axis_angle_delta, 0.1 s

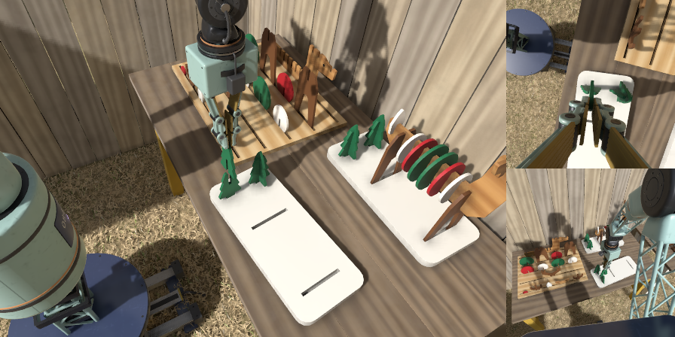R 574 -119 260, 0 0 -100, 100 10 0, 7. Base. Camera 336 -698 875, 31 57 -76, 89 -46 1

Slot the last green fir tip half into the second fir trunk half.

position: 0.0 0.0 -1.0; gripper: 0.0
